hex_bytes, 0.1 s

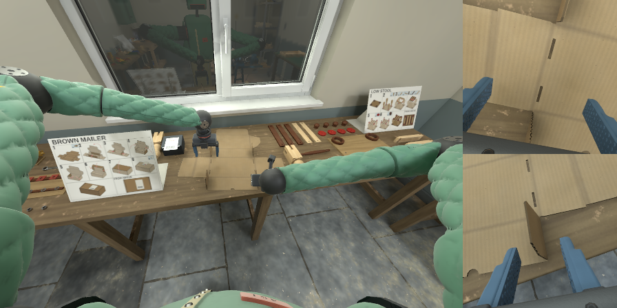R 135 572 434, 0 78 63, 100 -1 1, 44. L -131 569 598, 0 100 0, 100 0 1, 100. Base. Head 0 43. Camera 671, 0 69 73, 100 0 0

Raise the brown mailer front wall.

7FD7FA7FC800800800990800800800800800800194800800800800800
